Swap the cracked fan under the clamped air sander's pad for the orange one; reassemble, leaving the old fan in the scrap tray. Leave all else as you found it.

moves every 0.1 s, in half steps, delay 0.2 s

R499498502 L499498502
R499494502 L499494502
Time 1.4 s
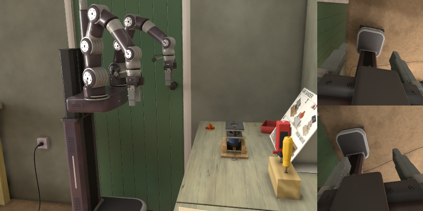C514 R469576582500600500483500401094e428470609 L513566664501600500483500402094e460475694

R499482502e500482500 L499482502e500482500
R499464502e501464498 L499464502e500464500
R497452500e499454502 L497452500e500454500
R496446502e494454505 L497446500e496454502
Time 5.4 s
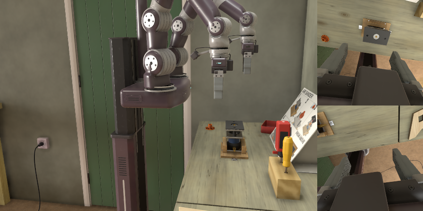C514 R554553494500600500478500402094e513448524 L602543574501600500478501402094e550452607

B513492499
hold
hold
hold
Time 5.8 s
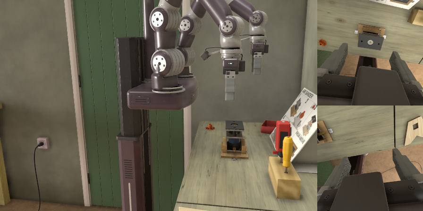C514 R559553488500600500478500402094e518448519 L607544568500600501478501402094e555452602

hold
hold
R511504499500500500476
R522508502
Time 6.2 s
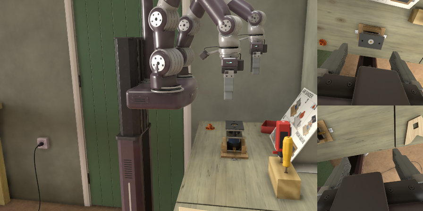C514 R559553489500600500478500402094e518448519 L607543569501600500478500402094e555452602

R541516506
R558522510
R575530511
R587536509
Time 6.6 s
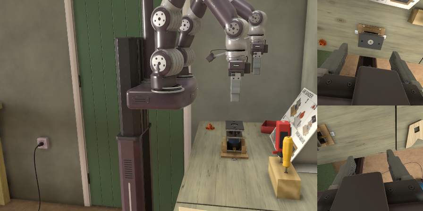C514 R567556490500600500478500402070e526450515 L607543569501600500478500402094e555452601

R591536510
R591536510501502498500
R593536511
R588534510
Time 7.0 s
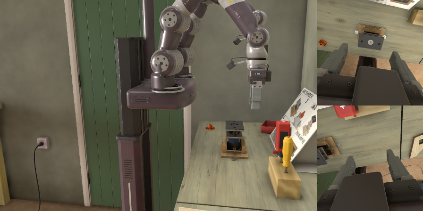C514 R587565491499600500477500403070e543457511 L607544569501600500478500402094e555452601

R581532510
R569528508
R549520508
R529510505
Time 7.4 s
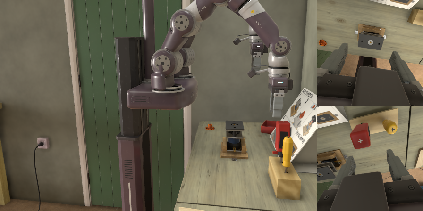C514 R603571493499600500477500403070e554465510 L607543569501600500478500402094e555452601

R513502503
hold
hold
hold
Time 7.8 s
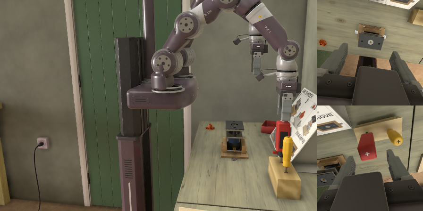C514 R609574494500600500477500403070e560470510 L607543569501600500478500402094e555452602

hold
hold
hold
R498496503
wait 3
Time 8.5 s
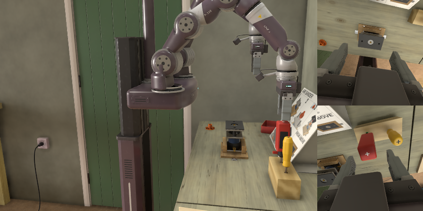C514 R609573494500600500477500403070e560469510 L607543569501600500478500402094e555452602

R500510503
R502526504498498499500
R502552507498496499500
R502572507
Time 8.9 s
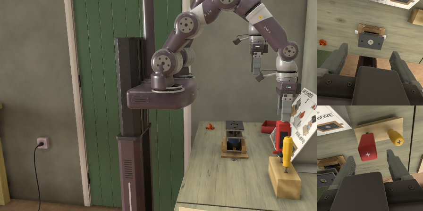C514 R609575494500600500477500403070e560470510 L607543569501600500478500402094e555452602

R502576504498498499500
R500568503
R498550503
R497528500
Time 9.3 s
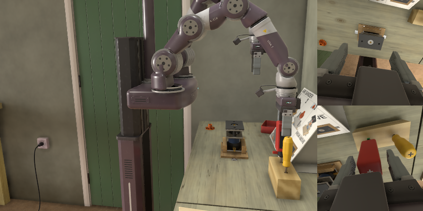C514 R610592495500600499480499402070e568480508 L607543569501600500478500402094e555452602

R497512500
hold
hold
R499498502500500500460
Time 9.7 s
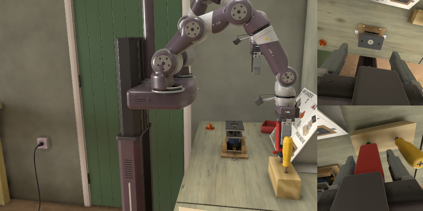C514 R610596495501600499480499402070e569483508 L607543569501600500478500402094e555452602

R499498502500500500460
R499498502500500500460
R499498502500500500490
R499498502500500500490
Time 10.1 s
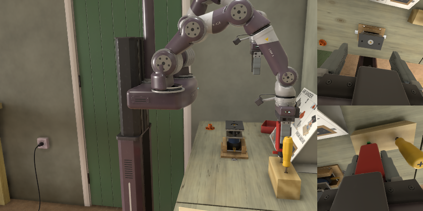C514 R610596495501600499480499402046e569483508 L607543569501600500478500402094e555452602

R497498500500500500490
hold
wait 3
R499486502500502500500 L494504505497506498460
R499468502500506500500 L489512507494514495460
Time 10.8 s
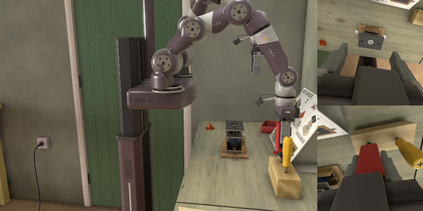C514 R610596495501600499480500402046e569483508 L607543569501600500478500402094e555452602

R499440502498510499500 L484518511489522491460
R498416503498514499500 L482522514487528487460
R499396502500522500500 L479526517485530486460
R499388502500528500500 L479528514486530489479
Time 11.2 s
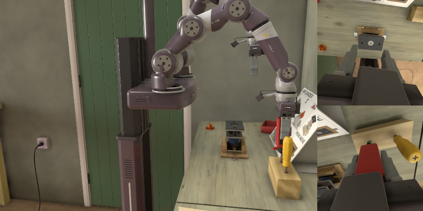C514 R610588495501600499474500403046e565476509 L605547570505600494466496406036e552451605

R497398510500532500500 L480526512486530489500
R493412522500536500500 L483526512486530489500
R486438545500538500500 L482526514484530488500
R477464566499536502500 L480524512484530488500
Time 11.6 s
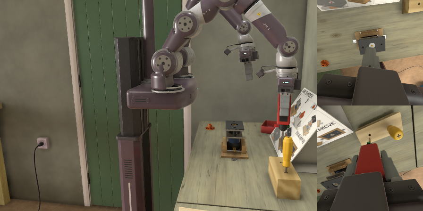C514 R609569496501600499457500410046e558467512 L602552573510598484448491415000e549450607

R469484582502536501500 L479524514486530489500
R464494591502538501500 L479526514486530489500
R463498593502536501500 L480526512484530488500
R465498594502536501500 L480524510485532486500
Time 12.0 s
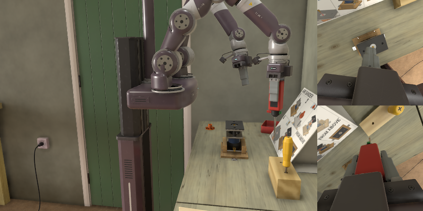C514 R604560511500600499431500427046e550459521 L597559576513594469428488432000e548452611

R465498594502538501500 L480524510485532486500e504518511
R465498594500538500500e488494521 L479524511485530486500e511518511
R465500594501536498500e485490539 L480524512485530486500e516520512
R464500596503536500500 L480524512485532486500e521520512
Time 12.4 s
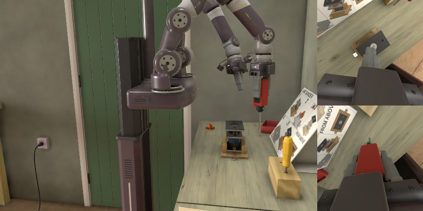C514 R597561531499600499414499449046e546457530 L593565578513589456413488452000e549456614

R463498593502536501500e490496520 L479524511487530487500e525524514
R464498591502536501500 L476524512487530487500e532524515
R467498588503536500500 L476522512487530487500e538524517
R469498582503532500500e491498518 L477524513487530487500e534528519
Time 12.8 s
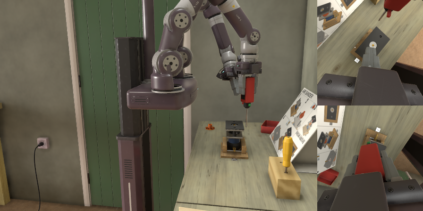C514 R590561551499600499404499473046e542456539 L589571581509582444404493473000e554461617

R475498562502524501500 L483520509489524489500
R483498538500516500500 L485514506491518493500
R491498518
hold
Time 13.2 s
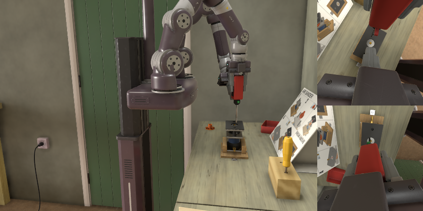C514 R585561566499600500400499494046e540456544 L585575583504576435400499493000e560466620

hold
hold
hold
hold
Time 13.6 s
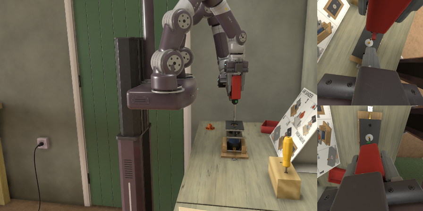C514 R584561568499600500400499496046e540456545 L584576584503575434400500496000e561467621

L497498500
R497498498 L496498499
L496498499
hold
R498496499
hold
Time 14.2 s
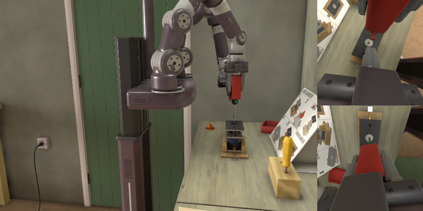C514 R584562568499600500400499496046e540456545 L584576584503575434400500496000e560467621

L496500495
L495504484
L496504476
L496502476
L497500478
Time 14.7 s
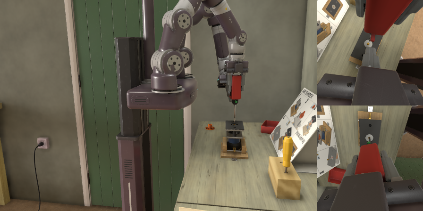C514 R584562568499600500400499496046e540456545 L584577581503575434400499496000e561467619

L498498480
L499498489
R498500503 L499498502
R499502504 L496498518
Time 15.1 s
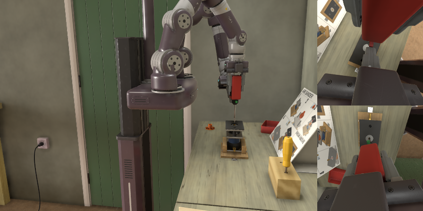C514 R584562567499600500400499496046e540456545 L584577577503576435400500496000e560467617

R499502504 L495498529
R499502504 L497500530
R499502504 L497500523
R500500503 L499498512
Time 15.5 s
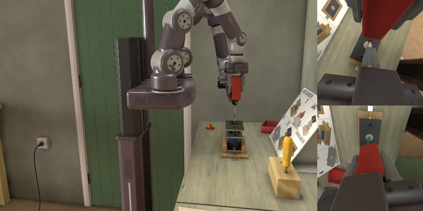C514 R585563569499600500400499496046e541457545 L583577582503575434400500496000e560467620

L498498503
hold
hold
hold
R497502500
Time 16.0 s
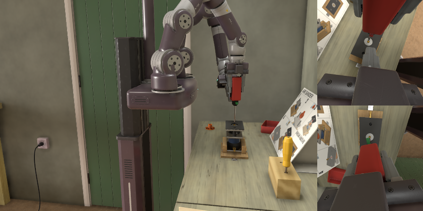C514 R585563569499600500400499496046e542457546 L583577584503575434400500496000e561467621

R497506500
R497508500
R496510499
R496510499
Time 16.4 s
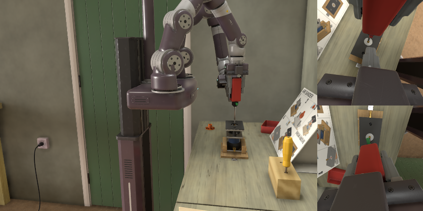C514 R585565569499600500400499496046e543458546 L583577584503575434400500496000e561467621

R497512498
R498514499
R498514499502500501500
hold
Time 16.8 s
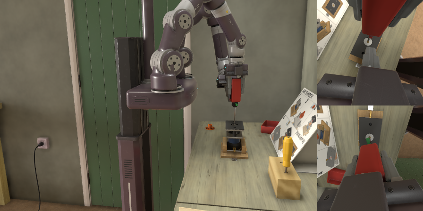C514 R585565569500600500400500496046e543458547 L583577584503575434400500496000e561467621

hold
hold
hold
hold
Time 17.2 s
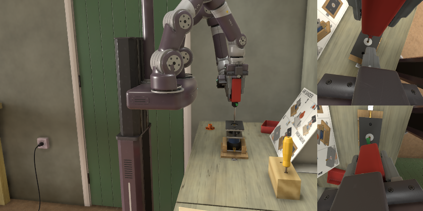C514 R585565569499600500400499496046e543458547 L583577584503575434400500496000e561467621

R497514498
hold
hold
hold
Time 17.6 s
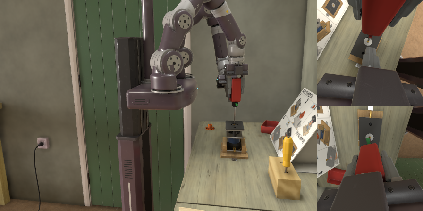C514 R585565569500600500400500496046e543458546 L583577584503575434400500496000e561467621

hold
hold
R498516499
hold
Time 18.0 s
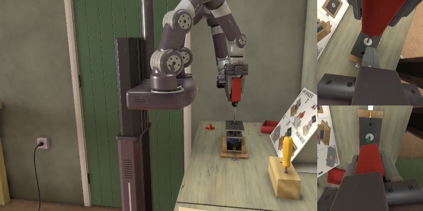C514 R585565569500600500400500496046e543458546 L583577584503575434400500496000e561467621

hold
hold
R497516498
hold
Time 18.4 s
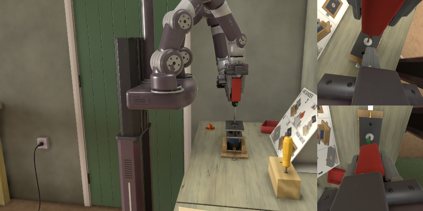C514 R585564569499600500400499496046e543458546 L583577584503575434400500496000e561467621

hold
hold
hold
R498516499
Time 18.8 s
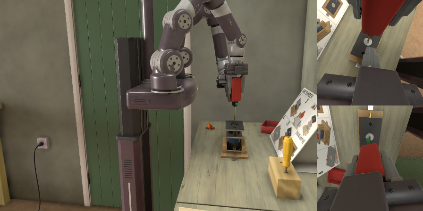C514 R585564569500600500400500496046e543458546 L583577584503575434400500496000e561467621

hold
hold
hold
hold
